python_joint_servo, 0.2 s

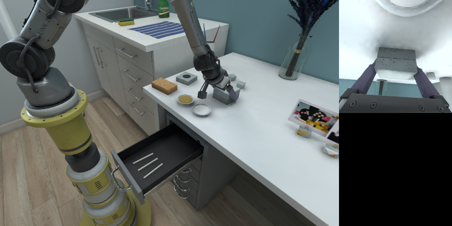R joints 26 46 18 91 -54 -20 32, 570 -200 254, 64 0 -76, 0 100 0, 75. Camera 12 -546 653, 47 62 -62, 79 -62 -3
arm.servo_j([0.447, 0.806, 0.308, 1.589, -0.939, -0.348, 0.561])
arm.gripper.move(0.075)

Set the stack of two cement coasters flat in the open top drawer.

arm.servo_j([0.451, 0.772, 0.295, 1.624, -0.967, -0.344, 0.588])
arm.gripper.move(0.065)
